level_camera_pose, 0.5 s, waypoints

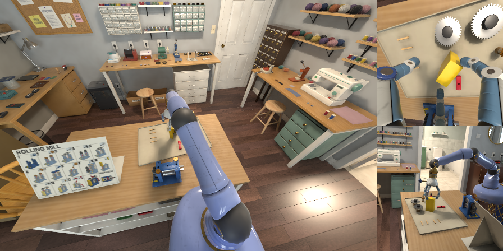R -136 650 653, -16 99 7, 89 17 -42, 90, tips 0 -54 146, 46 26 146, -46 27 147. Base. Camera 784, 0 72 70, 100 0 0
R466662413484599507589517458090t500500500i500500500m500500500 B500500500

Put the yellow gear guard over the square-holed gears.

R465667414484598507589517458090i501500500
